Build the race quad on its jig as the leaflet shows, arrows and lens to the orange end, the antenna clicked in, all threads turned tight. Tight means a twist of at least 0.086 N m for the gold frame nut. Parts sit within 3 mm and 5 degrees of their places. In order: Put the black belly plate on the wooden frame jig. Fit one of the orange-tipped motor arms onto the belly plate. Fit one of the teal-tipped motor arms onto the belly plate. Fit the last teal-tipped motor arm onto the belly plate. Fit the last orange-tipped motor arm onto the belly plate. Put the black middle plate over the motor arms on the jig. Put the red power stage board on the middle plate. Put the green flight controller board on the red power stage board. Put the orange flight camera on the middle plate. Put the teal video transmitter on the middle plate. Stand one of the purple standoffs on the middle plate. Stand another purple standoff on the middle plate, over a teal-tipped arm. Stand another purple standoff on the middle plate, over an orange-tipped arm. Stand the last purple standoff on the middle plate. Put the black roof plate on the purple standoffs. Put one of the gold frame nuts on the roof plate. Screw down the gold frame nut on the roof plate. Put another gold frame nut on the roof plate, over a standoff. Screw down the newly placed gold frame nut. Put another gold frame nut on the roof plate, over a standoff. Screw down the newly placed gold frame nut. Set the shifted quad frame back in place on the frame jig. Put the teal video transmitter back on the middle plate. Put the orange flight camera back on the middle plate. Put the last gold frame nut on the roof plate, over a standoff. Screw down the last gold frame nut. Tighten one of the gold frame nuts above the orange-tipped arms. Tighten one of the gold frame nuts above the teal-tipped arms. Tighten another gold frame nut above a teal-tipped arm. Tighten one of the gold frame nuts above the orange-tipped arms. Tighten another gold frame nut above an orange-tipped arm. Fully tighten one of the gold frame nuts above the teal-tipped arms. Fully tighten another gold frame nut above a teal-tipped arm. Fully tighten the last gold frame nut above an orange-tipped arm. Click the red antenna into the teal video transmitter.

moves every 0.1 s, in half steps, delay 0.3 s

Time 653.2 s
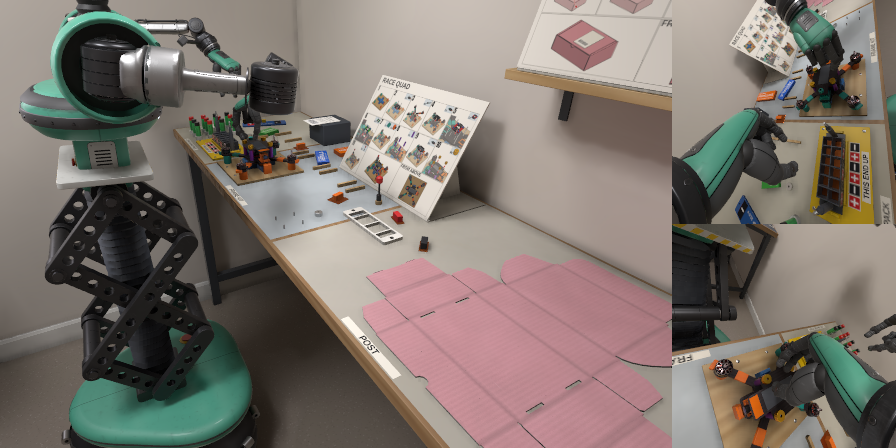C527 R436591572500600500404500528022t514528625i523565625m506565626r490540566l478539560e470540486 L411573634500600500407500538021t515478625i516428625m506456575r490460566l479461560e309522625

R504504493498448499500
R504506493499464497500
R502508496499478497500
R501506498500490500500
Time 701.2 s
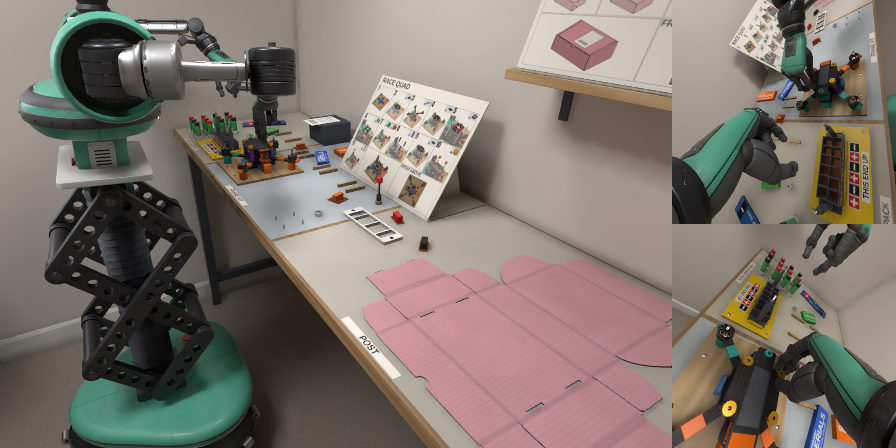C527 R443597589501600500471500596007t512536624i524557625m507559625r490540560l479540555e470531486 L410573634500600500407500538021t515478625i516428625m506456575r490460566l479461560e309522625

R497498501500502500500
Rr500501499l500501498
Rt505511496i498493497
Rt504509497i498494498
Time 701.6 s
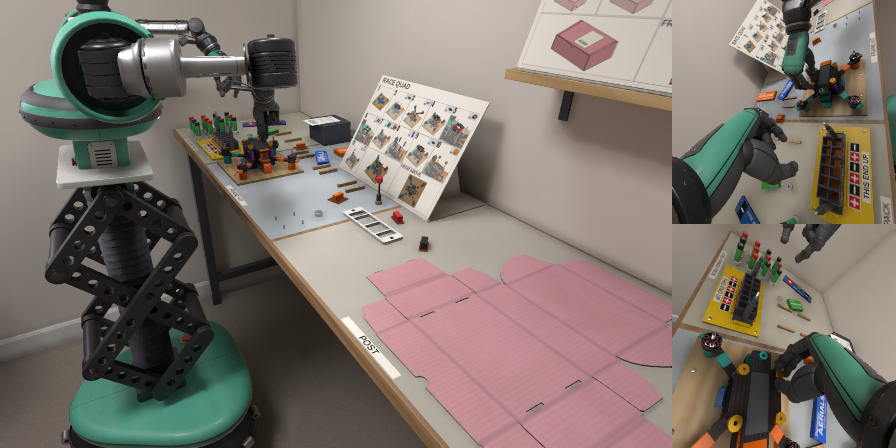C527 R443597589500600500488500599006t513535624i524558625m506556624r490541558l479541553e471529486 L411573634500600500407500538021t515478625i516428625m506456575r490460566l479461560e309522625

Rt501503500i500498500l500500501
R498496499t500499500i500501500m500501500r500499501
Ri500502500m500502500
Rt501499500i500502500m500503500
Rt501498500i500503500m500503500
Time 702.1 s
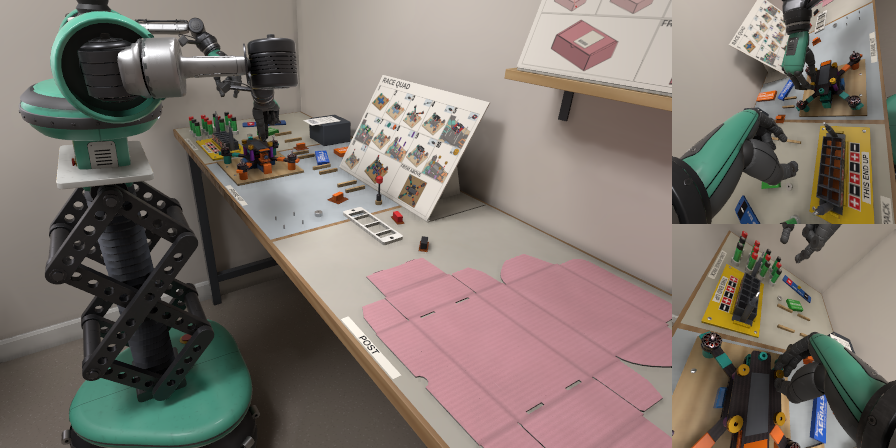C527 R443597589500600501488499599008t513534624i524558626m506556624r490541557l478542551e471529486 L411573634500600500407500538021t515478625i516428625m506456575r490460566l479461560e309522625

R500500500t501495500i500505500m500506500r500500501l500499501
Rt501495500m500505501r500500504l501498503
Rt501497500m500504501r500499504l500499502
Rm500502501r500498503l501498503
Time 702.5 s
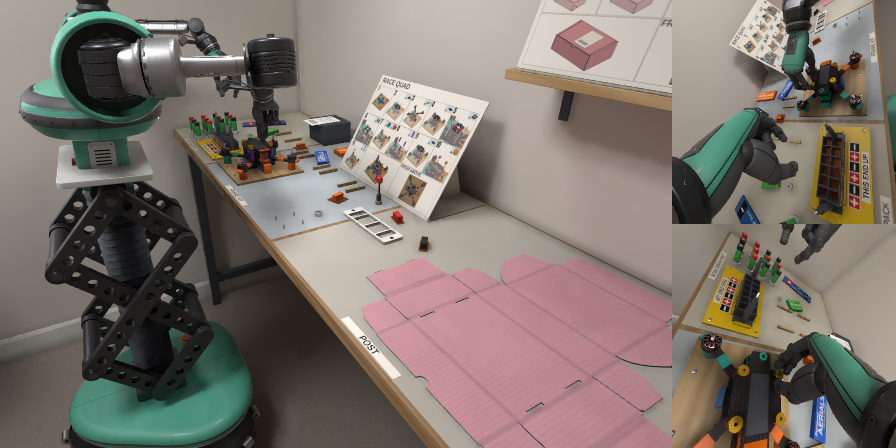C527 R443596589500600501488499599013t513532624i524562625m506560624r491540558l478542552e471529486 L411573634500600500407500538021t515478625i516428625m506456575r490460566l479461560e309522625

Rr500500502l501498503
R500500500500496500500r500500502
R500500500500480500500m500501500l500500502
R500498500498462499500r500500502
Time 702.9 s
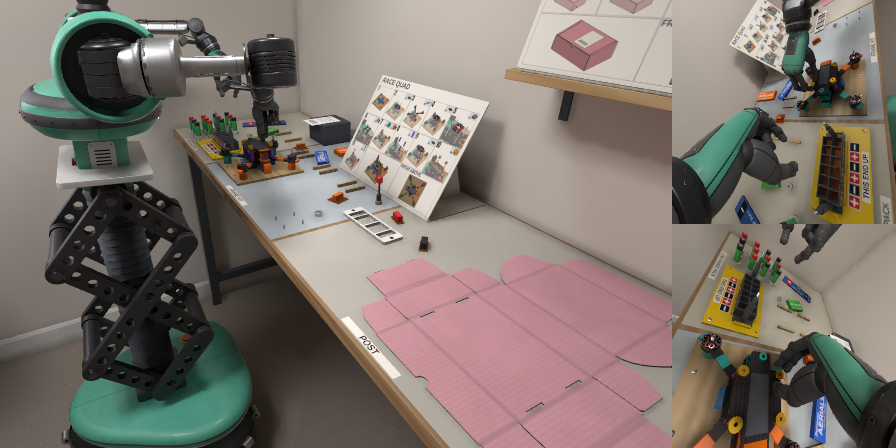C527 R443596589500600501488499599021t514528624i524565625m506564625r491539562l479539555e471529486 L411573634500600500407500538021t515478625i516428625m506456575r490460566l479461560e309522625

R503498499498442499500l500500501
R500498500500428500500l500500501
R500500500502430501500r499501501l500500501
R498500499500440500500
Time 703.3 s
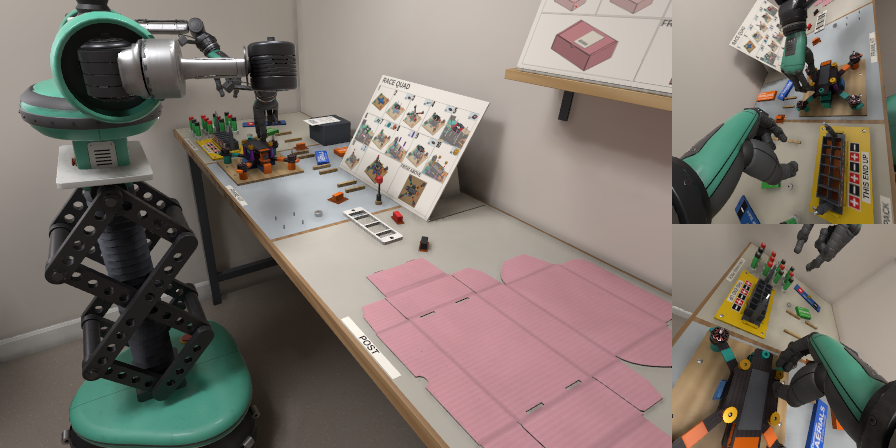C527 R443596589501600500469501595022t514528624i524565625m506565625r491539564l479539558e470530486 L411573634500600500407500538021t515478625i516428625m506456575r490460566l479461560e309522625

R498500499500458500500r500501501l500501501e489512526
R498500499500480500500r500500501
R500500500
hold
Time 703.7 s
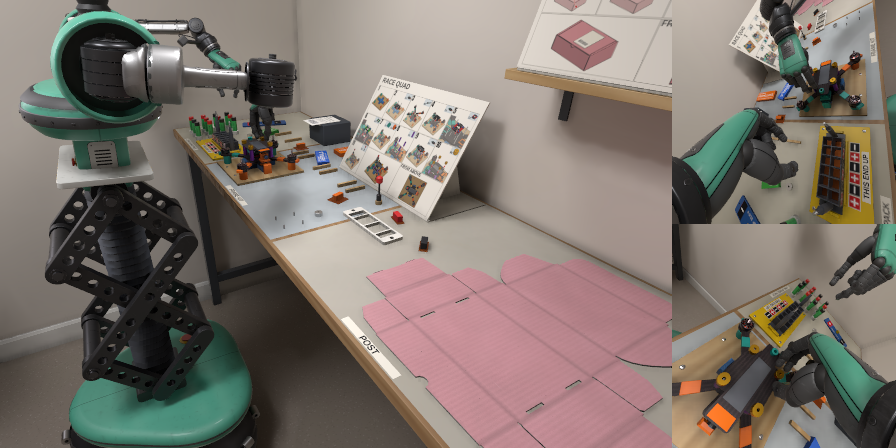C527 R443596589500600500429500571022t514528624i524565625m506566625r490540565l479539559e468538490 L411573634500600500407500538021t515478625i516428625m506456575r490460566l479461560e309522625

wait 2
R500500500t501502501i500497500m500497500
R500502500t501504501i500495500m500495500
Rt500505500i500494500m500495500
Rt500506500i500494500m500495500
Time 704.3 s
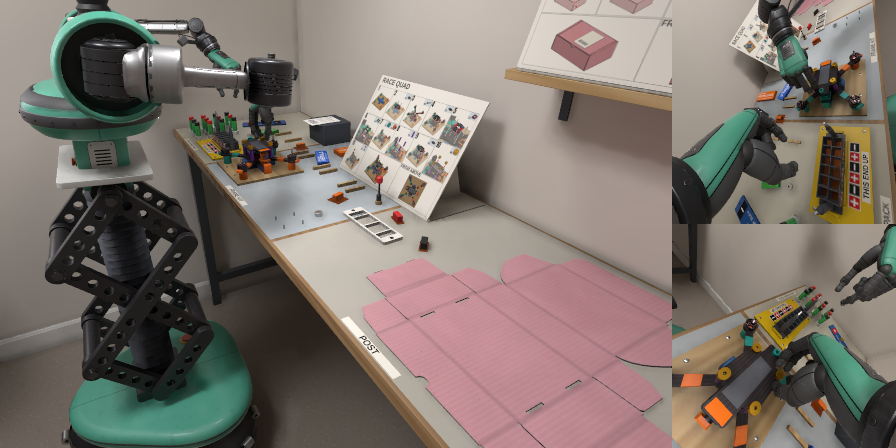C527 R443596589500600500426500567022t514528624i524565625m506566625r490540566l478539560e467538492 L411573634500600500407500538021t515478625i516428625m506456575r490460566l479461560e309522625

Rt500502500i499499500m500499500
R500500500500502500500t501507498i499497499m500497499r500500499l500500499
R500500500500514500500t501513496i499494498m500495498r500500497l501500497
R500498500500530500500t501509497i499495498m500496498
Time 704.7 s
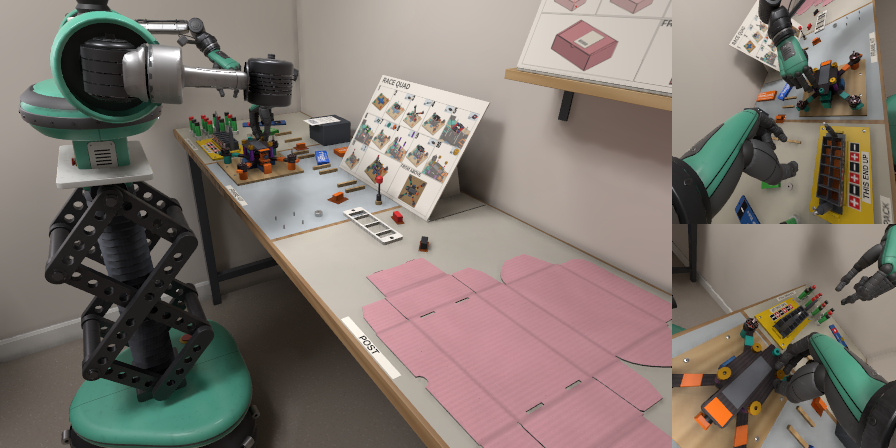C527 R443597589500600500426500567011t515533625i524559626m506560625r490540566l478539560e467539492 L411573634500600500407500538021t515478625i516428625m506456575r490460566l479461560e309522625

R500498500500550500500t501509497i499495498m500497498r500500497l501501497
R500498500501564498500t501511496m500496498r500500497
R500498500503568499500r500500497l500500498e510446481
R500498500502568501500i499495498m500496498r500500497l500500498
